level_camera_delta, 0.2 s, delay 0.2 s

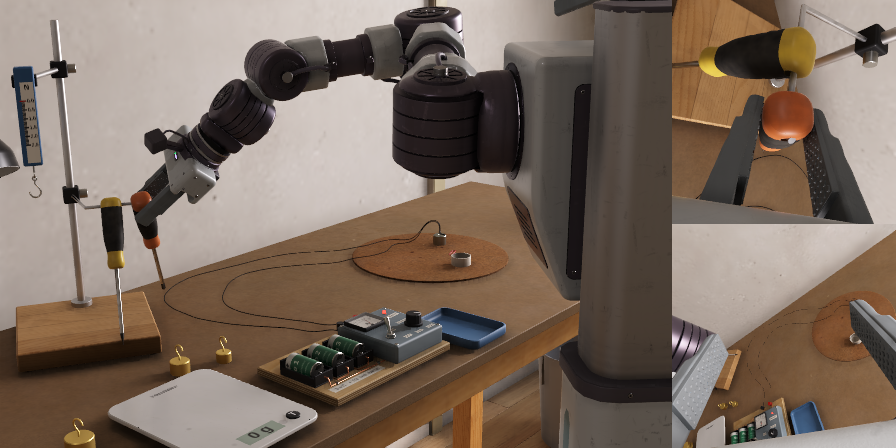R 367 117 1471, -69 34 64, 73 35 59, 104. L -299 380 1391, -72 67 16, -23 -45 86, 32. Camera 573, -1 28 96, 100 2 0

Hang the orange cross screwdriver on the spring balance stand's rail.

R499500500500500500500 L499501494468507493468
